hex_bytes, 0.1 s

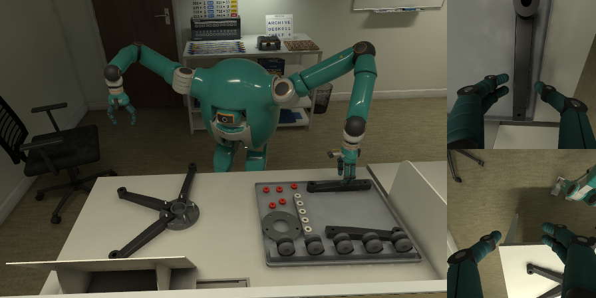R -487 680 1242, 0 100 -1, 100 0 3, 67, tips 0 -43 145, 12 41 147, -12 42 147. L 459 801 948, 0 100 -1, -2 1 100, 42, tips 0 30 145, 12 -29 147, -12 -29 146. Base. Camera 872, -2 56 83, 100 3 0

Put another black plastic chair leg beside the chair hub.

80080080080080080077B8008008008008008008008008007FE7F8873800800800AAE800800800800800800800800800800800800
